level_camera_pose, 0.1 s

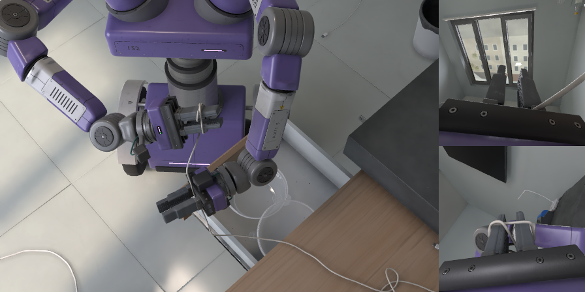R -36 963 612, 96 -29 -4, 22 81 -54, 16. L -145 1149 496, -88 0 -47, 45 -27 -85, 22. Camera 1410, -2 87 49, 100 3 0
R491741403596471496522581446016 L464787374412500453545473415022

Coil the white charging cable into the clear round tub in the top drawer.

R491740403596472497515560422056
